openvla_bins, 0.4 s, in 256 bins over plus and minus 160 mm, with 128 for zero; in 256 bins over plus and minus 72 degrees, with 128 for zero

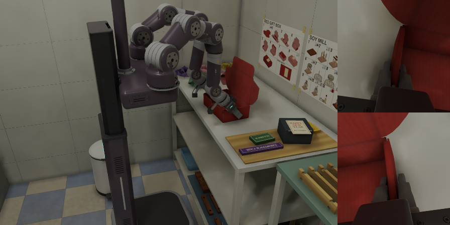R 357 10 1528, 65 54 53, 32 44 -84, 19. L 282 -92 1719, 65 55 53, 34 42 -84, 14. Base. Camera 768, -3 -88 -47

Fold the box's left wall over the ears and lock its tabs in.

128 128 128 128 128 128 50 129 127 127 128 128 127 79 128 128 128
